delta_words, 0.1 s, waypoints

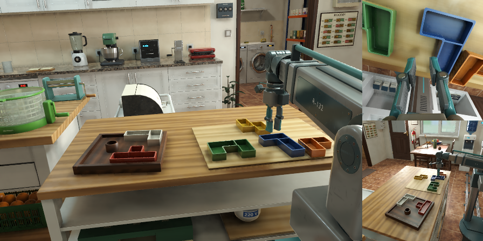R 308 352 901, -1 100 0, 91 1 41, 24. Base. Camera 453, -2 33 94, 100 5 0

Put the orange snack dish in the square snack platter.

R right 52 away 4 cw 7 tipright 1 B500500500
